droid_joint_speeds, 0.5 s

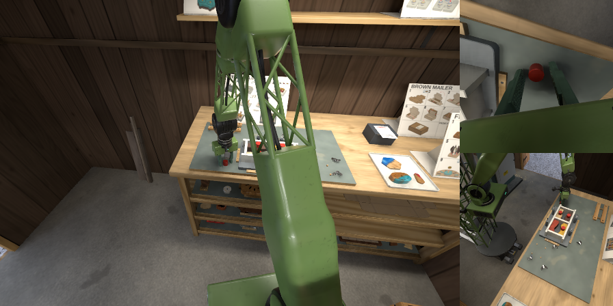R joints -9 35 126 0 19 -4, 680 101 865, 0 0 -100, -24 97 0, 46. Torso joints 606. Base. Camera 23 182 1534, 73 -11 -67, -15 -99 0

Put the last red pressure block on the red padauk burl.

[0.00, 0.00, 0.00, 0.00, 0.00, 0.00, 1.00, 0.000, 0.000, 0.000, 0.000]
